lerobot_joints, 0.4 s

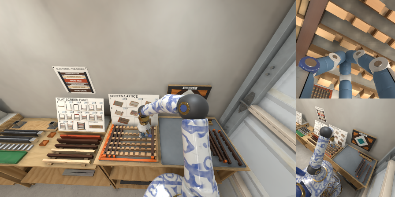R joints 1 36 35 107 -26 46 -42, 461 203 76, -1 2 -100, 1 100 2, 0, tips 0 -8 147, 7 3 147, -6 3 147. Torso joints 509. Base. Camera 27 155 748, 80 3 -60, 4 -100 0
{"j1.pos": 1.4, "j2.pos": 35.6, "j3.pos": 35.4, "j4.pos": 106.6, "j5.pos": -25.6, "j6.pos": 46.1, "j7.pos": -42.5, "grip.pos": 0, "thumb_x.pos": 0.0, "thumb_y.pos": -8.1, "thumb_z.pos": 146.8, "index_x.pos": 6.5, "index_y.pos": 3.2, "index_z.pos": 147.1, "middle_x.pos": -6.3, "middle_y.pos": 3.2, "middle_z.pos": 146.9, "t1.pos": 508.7, "forward.pos": 0.0, "left.pos": 0.0, "turn_left.pos": 0.0}

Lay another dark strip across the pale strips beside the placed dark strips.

{"j1.pos": 19.0, "j2.pos": 29.0, "j3.pos": 35.6, "j4.pos": 117.3, "j5.pos": -23.7, "j6.pos": 41.5, "j7.pos": -57.2, "grip.pos": 0, "thumb_x.pos": 0.0, "thumb_y.pos": -4.1, "thumb_z.pos": 144.8, "index_x.pos": 1.5, "index_y.pos": -0.1, "index_z.pos": 144.0, "middle_x.pos": -0.7, "middle_y.pos": -0.9, "middle_z.pos": 143.9, "t1.pos": 508.7, "forward.pos": 0.0, "left.pos": -0.1, "turn_left.pos": 0.0}
